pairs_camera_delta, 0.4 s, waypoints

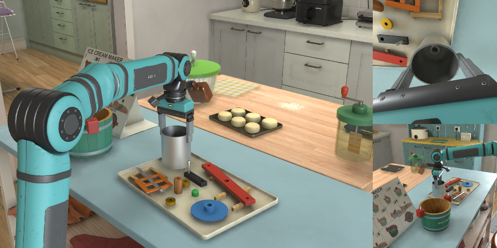R -33 35 1454, 1 92 38, -81 -21 54, 94. Camera 691, -1 -92 -38

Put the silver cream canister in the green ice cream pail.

position x=+0 y=-11 z=-4 rotation rx=-0.2 ry=+0.0 rz=+0.0 grip=-10
